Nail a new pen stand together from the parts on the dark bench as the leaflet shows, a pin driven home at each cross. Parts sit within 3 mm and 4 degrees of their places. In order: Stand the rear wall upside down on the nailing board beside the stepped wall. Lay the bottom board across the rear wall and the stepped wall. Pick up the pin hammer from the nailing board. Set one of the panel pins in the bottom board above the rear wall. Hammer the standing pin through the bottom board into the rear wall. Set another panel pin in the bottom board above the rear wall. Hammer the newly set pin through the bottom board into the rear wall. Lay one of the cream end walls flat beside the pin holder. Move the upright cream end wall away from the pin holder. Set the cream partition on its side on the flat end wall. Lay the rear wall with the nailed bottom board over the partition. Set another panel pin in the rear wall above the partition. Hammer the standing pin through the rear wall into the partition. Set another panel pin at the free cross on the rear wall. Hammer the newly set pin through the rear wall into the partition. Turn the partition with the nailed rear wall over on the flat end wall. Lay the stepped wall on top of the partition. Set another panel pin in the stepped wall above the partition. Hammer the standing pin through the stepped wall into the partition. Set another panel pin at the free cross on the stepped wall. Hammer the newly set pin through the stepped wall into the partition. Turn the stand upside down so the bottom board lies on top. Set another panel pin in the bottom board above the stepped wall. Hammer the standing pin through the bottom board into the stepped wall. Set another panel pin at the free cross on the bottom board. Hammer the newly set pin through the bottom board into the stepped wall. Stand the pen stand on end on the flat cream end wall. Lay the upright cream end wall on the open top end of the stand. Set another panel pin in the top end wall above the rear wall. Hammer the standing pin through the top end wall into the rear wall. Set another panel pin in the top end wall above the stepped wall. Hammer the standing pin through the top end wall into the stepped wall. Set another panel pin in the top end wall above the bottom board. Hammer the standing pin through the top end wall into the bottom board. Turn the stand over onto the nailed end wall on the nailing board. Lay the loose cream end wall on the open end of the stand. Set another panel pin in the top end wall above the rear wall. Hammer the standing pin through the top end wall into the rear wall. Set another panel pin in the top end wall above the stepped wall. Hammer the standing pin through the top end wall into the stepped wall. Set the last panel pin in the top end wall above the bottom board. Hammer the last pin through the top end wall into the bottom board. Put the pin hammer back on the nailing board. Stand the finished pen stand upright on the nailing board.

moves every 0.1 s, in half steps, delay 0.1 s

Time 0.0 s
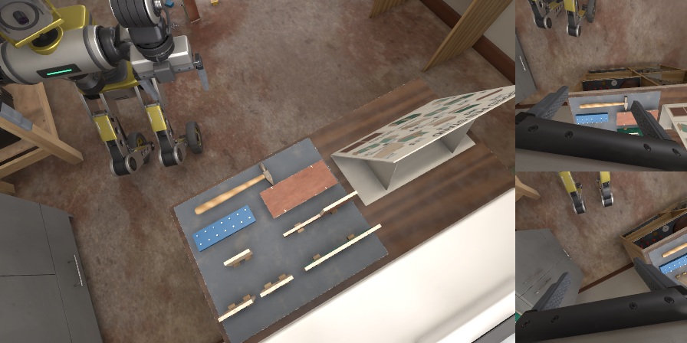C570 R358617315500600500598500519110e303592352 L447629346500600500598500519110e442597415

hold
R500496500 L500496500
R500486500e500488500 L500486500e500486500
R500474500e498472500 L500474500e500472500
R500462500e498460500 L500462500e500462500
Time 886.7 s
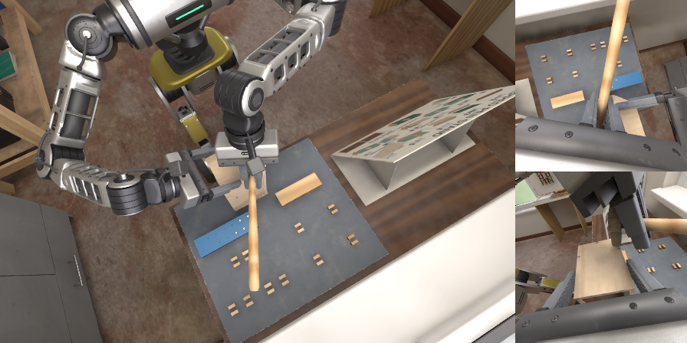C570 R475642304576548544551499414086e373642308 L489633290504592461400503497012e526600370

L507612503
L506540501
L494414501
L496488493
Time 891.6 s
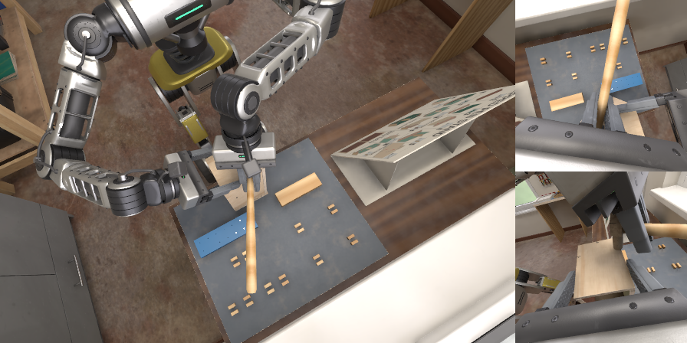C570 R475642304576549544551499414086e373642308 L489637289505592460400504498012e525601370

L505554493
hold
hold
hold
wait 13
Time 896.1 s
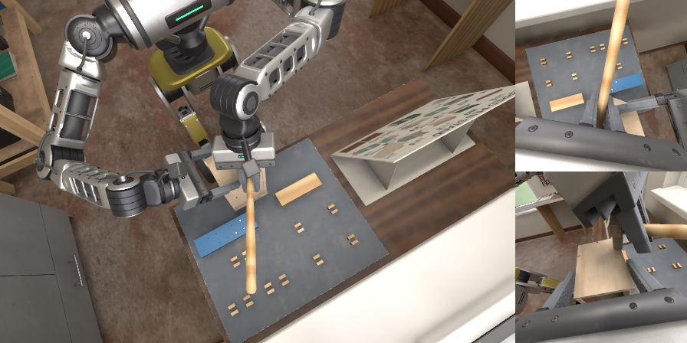C570 R475642304576548544551499414086e373642308 L489637289505591460400505498012e525601370

L502514498
L502520498
L503528495
L503538495
L503546495
L505552493
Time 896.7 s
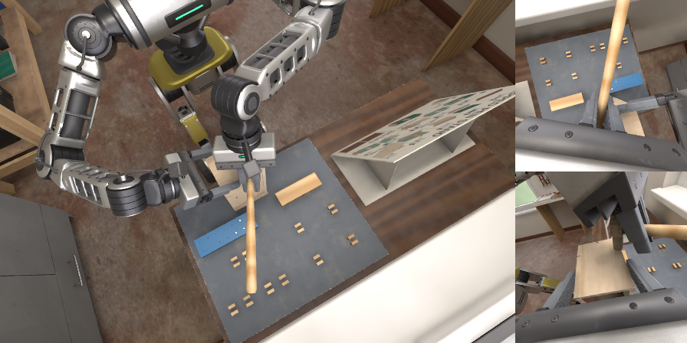C570 R475642304575548544551499414086e373642308 L489637289505592460400504498012e525601370

L505552493
hold
L505552493
hold
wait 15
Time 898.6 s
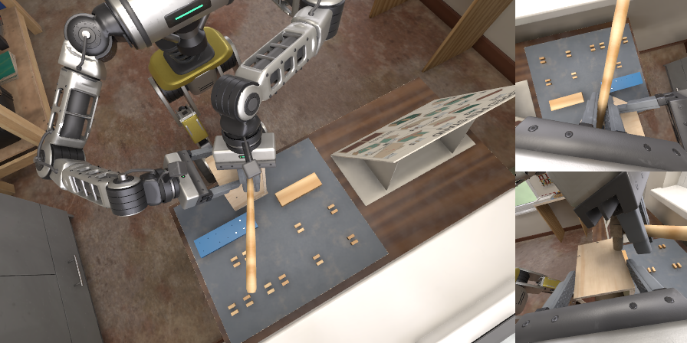C570 R475642304575548544551499414086e373642308 L489638289504592461400504498012e525601370

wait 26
L505548493
L505538493
L503526493
L501516494
L501510496
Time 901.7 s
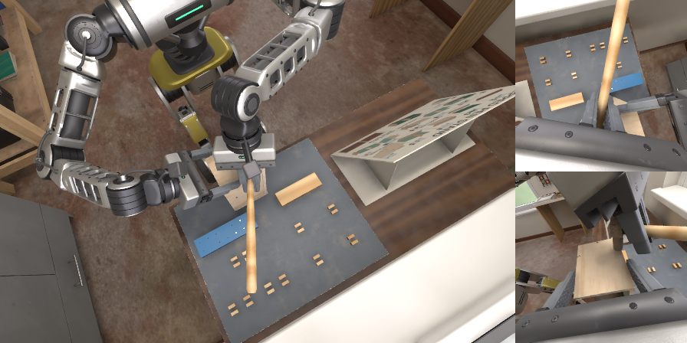C570 R475642304575548544551499414086e373642308 L489638289505592461400504498012e525601370

L500510498
L500510498
hold
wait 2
L502514498
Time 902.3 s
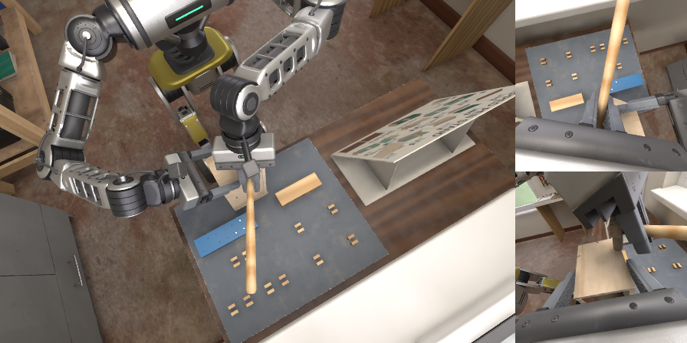C570 R475642304576548544551499414086e373642308 L489637289505591460400504498012e525601370

L502520498
L503528495
L503538495
L505546495
L505552493
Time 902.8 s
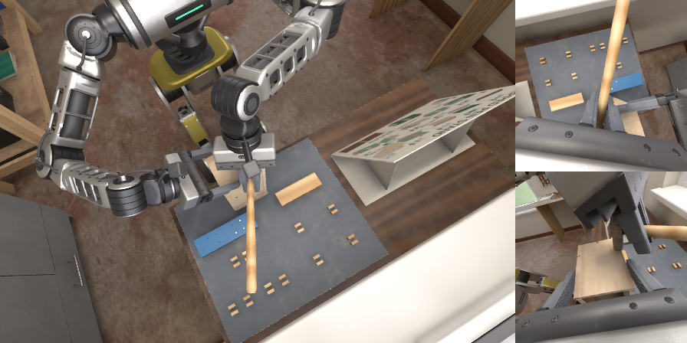C570 R475642304575548544551499414086e373642308 L489638289505592460400504498012e525601370

hold
hold
hold
hold
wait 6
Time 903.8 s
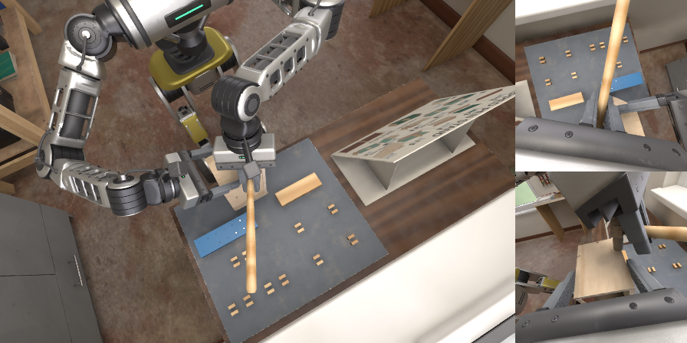C570 R475642304576548544551499414086e373642308 L489638289504592461400504498012e525601370

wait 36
L505538493
L503526493
L501516494
L501510496
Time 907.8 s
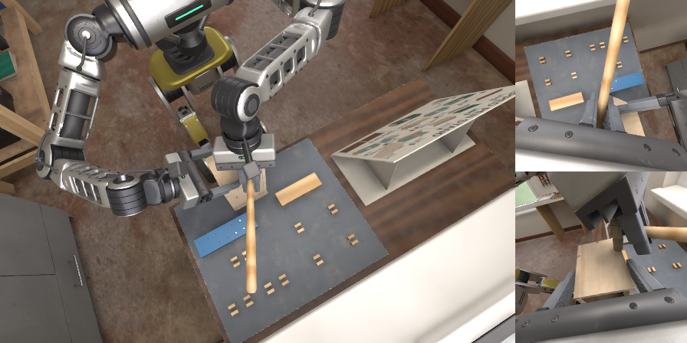C570 R475642304576548544551499414086e373642308 L489638289505592461400504498012e525601370

L500508498
hold
hold
hold
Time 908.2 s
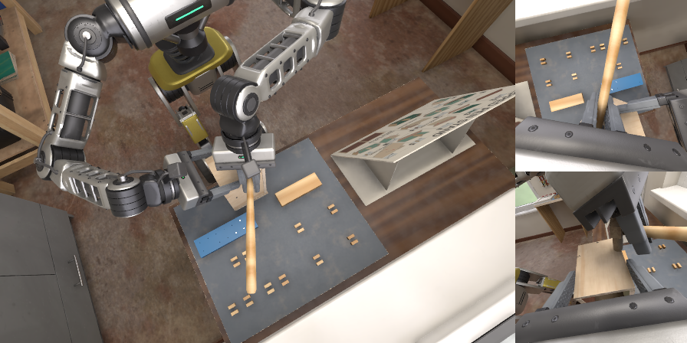C570 R475642304576548544551499414086e373642308 L489638289505591460400505498012e525601370

hold
L502514498
L502518498
L503528495
L503538495
L505546495
L505552493
